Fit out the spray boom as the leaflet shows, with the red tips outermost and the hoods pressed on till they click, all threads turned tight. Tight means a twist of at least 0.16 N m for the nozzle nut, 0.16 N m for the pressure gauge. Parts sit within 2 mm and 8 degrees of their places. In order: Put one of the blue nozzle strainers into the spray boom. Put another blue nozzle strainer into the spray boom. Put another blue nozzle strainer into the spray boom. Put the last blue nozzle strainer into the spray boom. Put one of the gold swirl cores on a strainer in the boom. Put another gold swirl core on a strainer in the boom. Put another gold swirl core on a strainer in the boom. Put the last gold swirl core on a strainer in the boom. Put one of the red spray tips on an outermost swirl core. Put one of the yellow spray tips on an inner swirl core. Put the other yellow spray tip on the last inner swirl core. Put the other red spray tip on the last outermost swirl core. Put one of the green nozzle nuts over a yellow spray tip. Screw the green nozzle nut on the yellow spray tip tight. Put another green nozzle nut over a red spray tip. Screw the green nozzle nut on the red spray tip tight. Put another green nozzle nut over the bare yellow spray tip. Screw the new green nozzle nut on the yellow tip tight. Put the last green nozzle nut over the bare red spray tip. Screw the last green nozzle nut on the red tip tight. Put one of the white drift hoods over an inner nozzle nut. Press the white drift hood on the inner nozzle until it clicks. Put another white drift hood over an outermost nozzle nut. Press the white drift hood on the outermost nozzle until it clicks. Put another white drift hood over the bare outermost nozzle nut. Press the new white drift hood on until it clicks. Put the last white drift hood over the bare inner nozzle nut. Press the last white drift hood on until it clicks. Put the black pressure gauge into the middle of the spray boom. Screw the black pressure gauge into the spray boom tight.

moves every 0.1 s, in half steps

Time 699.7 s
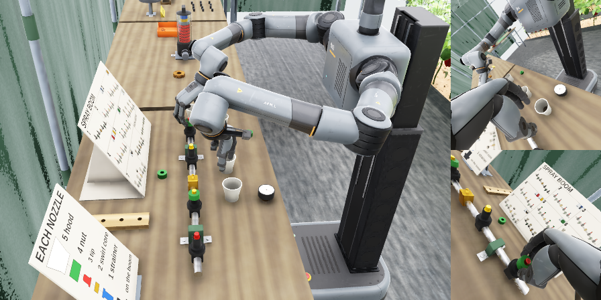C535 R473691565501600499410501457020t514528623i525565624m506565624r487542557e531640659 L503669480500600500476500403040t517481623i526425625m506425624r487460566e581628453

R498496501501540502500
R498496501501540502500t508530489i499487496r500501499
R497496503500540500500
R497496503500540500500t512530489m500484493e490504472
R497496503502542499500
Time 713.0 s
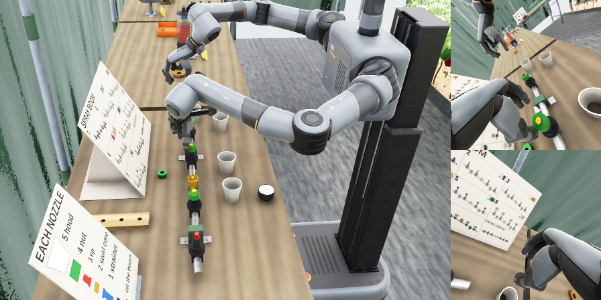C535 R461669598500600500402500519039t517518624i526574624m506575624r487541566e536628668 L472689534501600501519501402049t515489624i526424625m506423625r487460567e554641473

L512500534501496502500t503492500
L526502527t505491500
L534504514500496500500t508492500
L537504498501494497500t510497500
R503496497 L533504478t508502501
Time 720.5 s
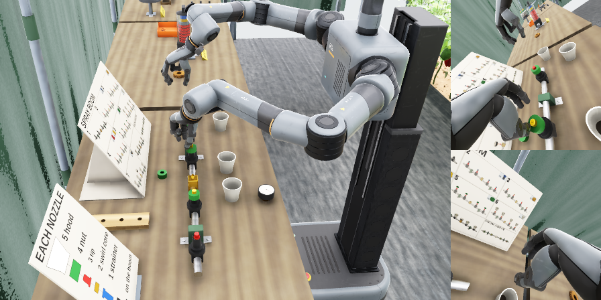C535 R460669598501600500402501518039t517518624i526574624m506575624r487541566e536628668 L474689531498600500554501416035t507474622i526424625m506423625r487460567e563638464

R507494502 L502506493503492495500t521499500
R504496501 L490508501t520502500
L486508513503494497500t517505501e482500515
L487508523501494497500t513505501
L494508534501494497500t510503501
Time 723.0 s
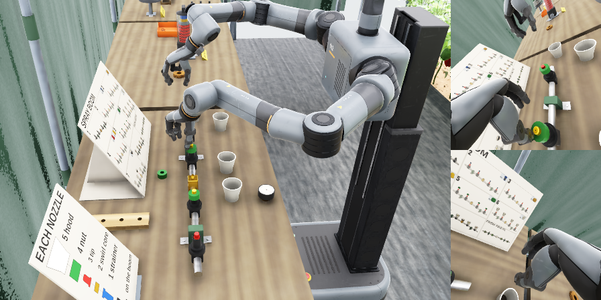C535 R460669597500600500402500518039t517518624i526574624m506575624r487541566e536628668 L471689533498600499566500425047t505486622i526424625m506423625r487460567e561638465

L540508501505492496500t524488500
L532508493504490494500t523491500
L522508490
L516504490t521500501
R505498503 L516504490503494497500t514504502i500503500m500503500
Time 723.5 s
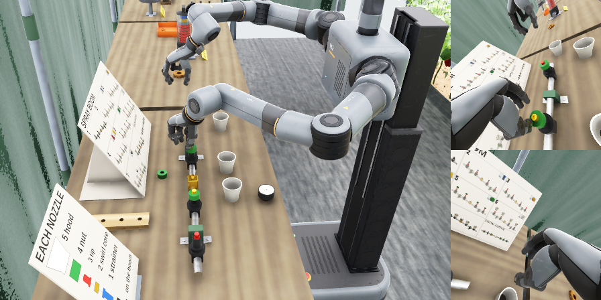C535 R461669598500600500402500518039t517518624i526574624m506575624r487541566e536628669 L473689528499600500568501427031t513471621i526424625m506423625r487460567e565637462

R504498501 L528510497t506505502i500501500m500501500
R504496499 L540518505t503502501i500504499m500504499r500500498
L532520506t502509502i500502500m500502500r500500501
Lt502512503m500502500r500500501
L499518498t502514503r500500501
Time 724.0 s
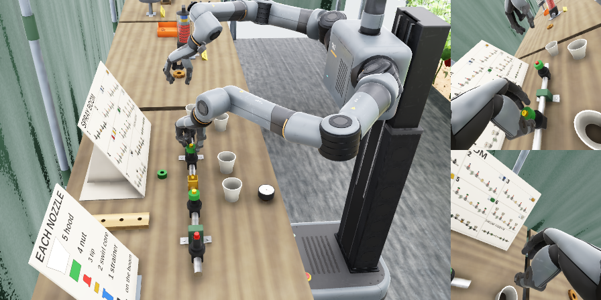C535 R462668598500600500402500518039t517518624i526574624m506575624r487541566e536628668 L479691528500600501570501428034t517477623i526427625m506427624r487460567e568637460

Lt500504500
R503498501 Lt499499499
Lt499497499
L503498501
Lt500499500
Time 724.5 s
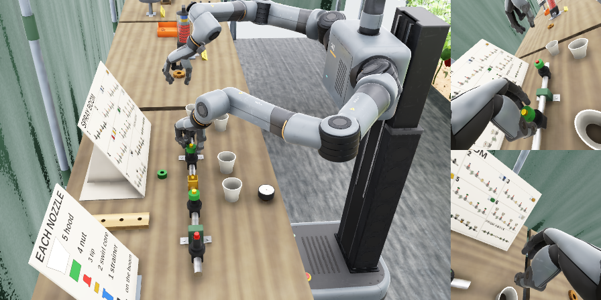C535 R461668598500600500402500518039t517518624i526574624m506575624r487541566e536628668 L478691528500600501570501428037t517480623i526427625m506427624r487460567e569637459

R498502501 L496502501
R501500504 L497500503
hold
hold
hold
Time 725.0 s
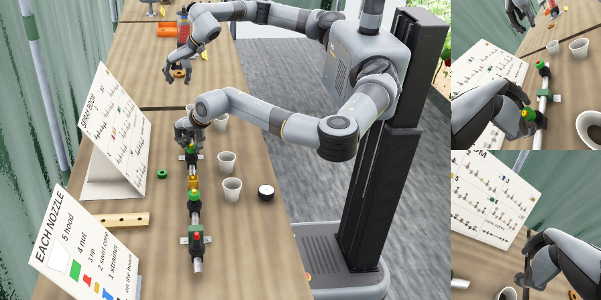C535 R461668598500600500402500518039t517518624i526574624m506575624r487541566e536628669 L478691528500600501570501428036t517480623i526427625m506427624r487460567e568638460

hold
Lt500496500i500505500m500505500
hold
R500500500 Lt500496500i500505500
Lt500496500i500505500m500505500
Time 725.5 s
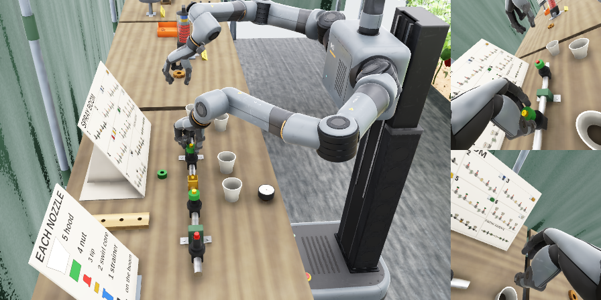C535 R461669598500600500402500518039t517518624i526574624m506575624r487541566e536628668 L478691528500600501570501428028t517476623i525432625m506432624r487460567e568638460

Lt500499500i500505500
Lt500501500i500505500m500505500
Lt500495499i500503499m500502499
Lt501482495i499507497m500506497r500500497
Lt503471491i499512496m500511495
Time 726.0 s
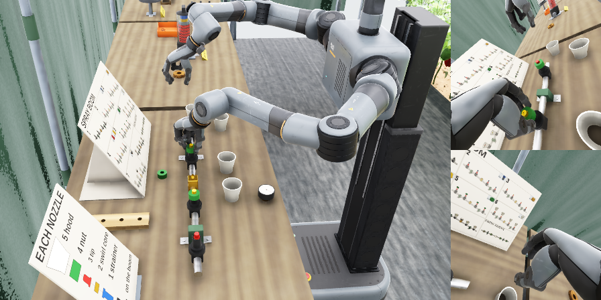C535 R461669598500600500402500518039t517518624i526574624m506575624r487541566e536628668 L478691528500600501570501428022t517474623i525436624m506435624r487460565e568638460

Lt503469489i499514495m500513494r500500497
L500500500i499515495r500500497
Lm500514495r500500497
Lr500500497
Lr500500497
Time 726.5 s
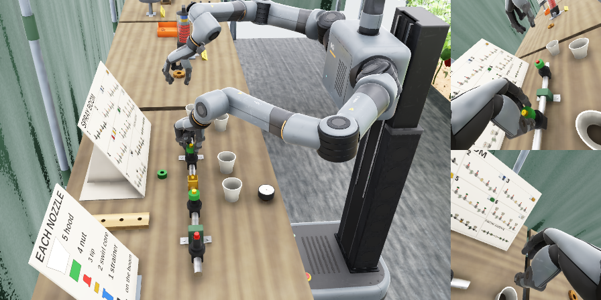C535 R461669598500600500402500518039t517518624i526574624m506575624r487541566e536628668 L478691528500600501570501429021t517473623i525436624m506435624r487460561e568638460

hold
L500500500500510500500m500514494r500499497
L500500500500526500500
L500500500500536500500
L501500502500540500500i499516495r500499499
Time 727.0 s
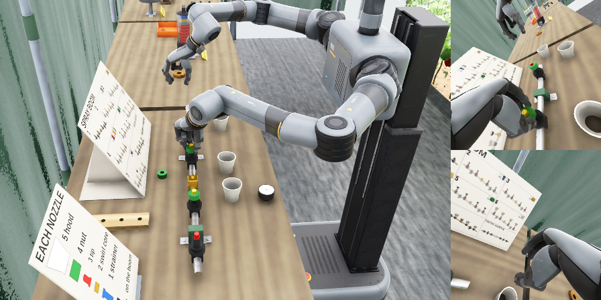C535 R461669598500600500402500518039t517518624i526574624m506575624r487541566e536628668 L478691528500600501555501416021t520473623i525435625m506436624r487459557e567638461

L503500501500540500500
L503500501500540500500
L500500500500540500500t497471489r500499499
L500500500499540498500
L500500500497540499500
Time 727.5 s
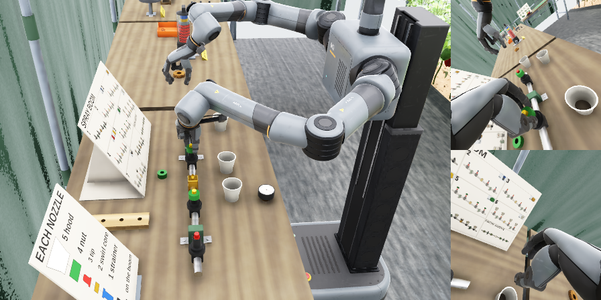C535 R461669598500600500402500518039t517518624i526574624m506575624r487541566e536628668 L478691528500600501521501402019t523472623i525436624m506436624r486457556e561641466

L499500498498540501500t494472489e471502527
L499500498500542500500
L502500499500542500500t493472489
L504500501500532500500
L504500499500516500500
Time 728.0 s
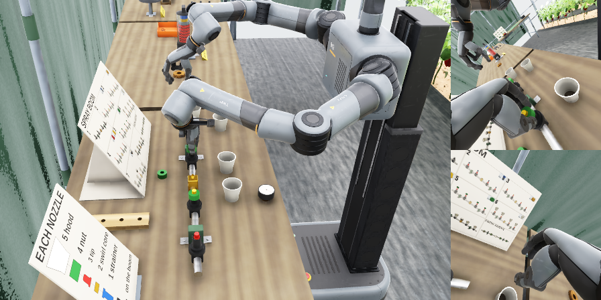C535 R461669598500600500402500518039t517518624i526574624m506575624r487541566e536628668 L478691528500600502490502401019t521472623i525437625m506435624r486457556e555642472

L498500501
hold
Lt494473490
L497500499498510501500
L497500499498526501500
L496500499500538500500
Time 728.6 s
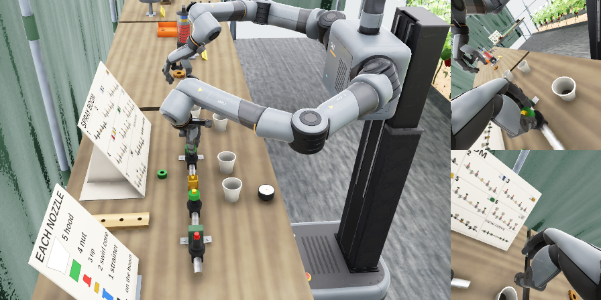C535 R461668598500600500402500518039t517518624i526574624m506575624r487541566e536628668 L478691528500600501481501402019t521472623i525437624m506435624r486457556e553642474

L496500499500542500500t492473489i499514495
L496500499498532501500
L496500499498516501500
Lt490475490i499511496m500517493
hold
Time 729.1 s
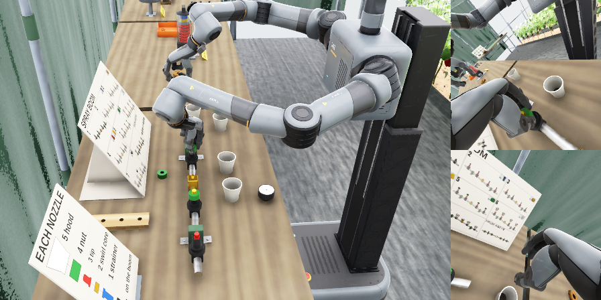C535 R462668598500600500402500518039t517518624i526574624m506575624r487541566e536628668 L479692527501600501460501408017t520470622i525440623m506434625r486457556e549642480

hold
Lt495487496i500505498m500509496
L489498504t501500500i500500501m500501500
Lt500501500i500499500m500499500
Lt499501500i500499500m500498500
Lt497502500i500499499m500498500
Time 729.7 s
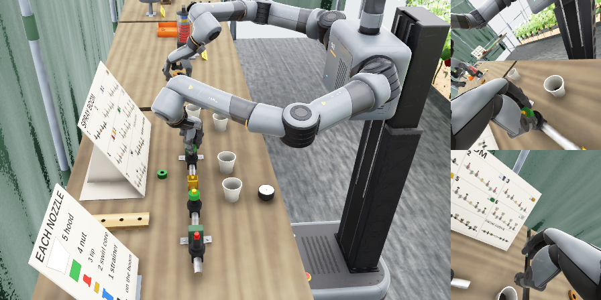C535 R461668598500600500402500518039t517518624i526574624m506575624r487541566e536628668 L478691527501600501460501408022t522472623i525437624m506431625r486457556e548642480

L492500503501500502500t497502500i500498500m500498500
Lt497508500i501490500m500493500r500501504
L496498501t496510500i501488500m500494500r500503506
R499500498 Li501489500r500502507
Lt498503500i500496500r500501506
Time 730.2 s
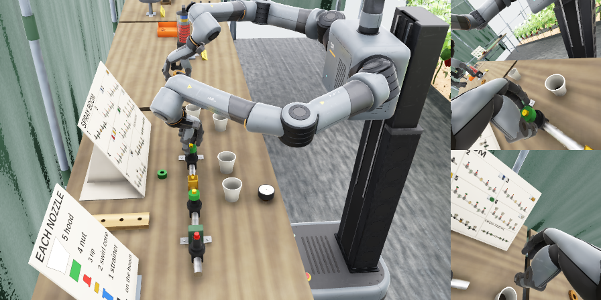C535 R461669598500600500402500518039t517518624i526574624m506575624r487541566e536628668 L478691528500600501459501409042t517483623i526424624m506425625r487460563e548642481

L501500497t499499500i500501500r500500504
Lr500500503
L500492500t500501500i500499500m500498499e499492498
L500480500t500502501e499484496
L496468499500496500500m500499500
